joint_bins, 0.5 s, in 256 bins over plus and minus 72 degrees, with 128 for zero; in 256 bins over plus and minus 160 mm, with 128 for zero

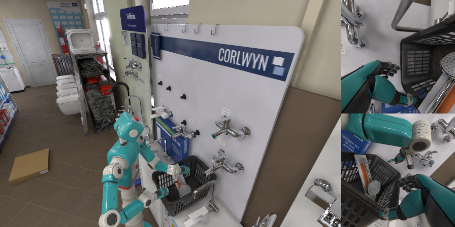R joints 30 61 -64 126 -143 16 -147, 274 -42 306, 10 53 -84, 68 58 44, 54, tips 9 -1 82, 13 63 83, 2 63 83, -8 63 80, -18 62 71. L joints 32 1 -30 96 -39 -107 24, 378 135 321, -11 53 -84, -92 -37 -11, 54, tips 10 1 82, 14 -63 83, 2 -63 83, -8 -63 80, -18 -63 71. Torso joints 446. Camera 498 -709 1262, -22 85 -48, 97 24 0

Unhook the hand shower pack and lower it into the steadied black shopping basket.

done
